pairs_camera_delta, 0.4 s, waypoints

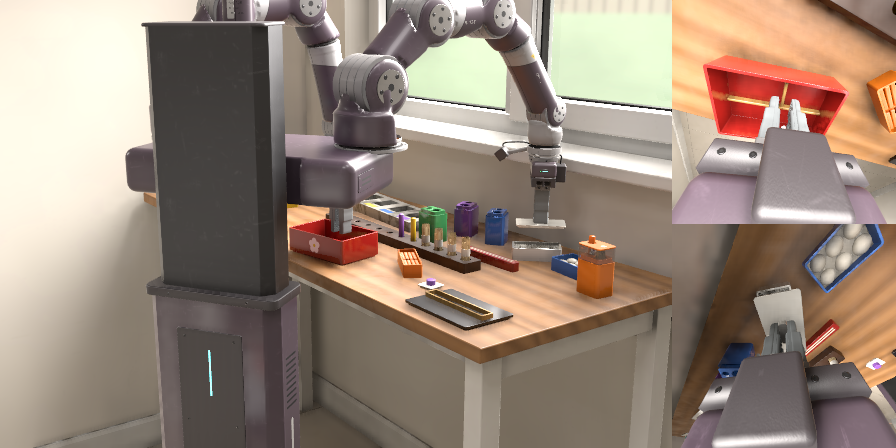R 435 -15 1868, 1 97 25, -18 25 -95, 11. L 11 6 1937, 1 97 25, 69 18 -70, 16. Base. Camera 1371, -1 -97 -25

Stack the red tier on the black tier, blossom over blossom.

R: position x=-4 y=+42 z=+21 rotation rx=+0.2 ry=+0.0 rz=+0.0 grip=-10 | L: position x=+0 y=+37 z=+9 rotation rx=+0.1 ry=+0.0 rz=-0.1 | base forward=+0 left=+0 turn_left=+0.0
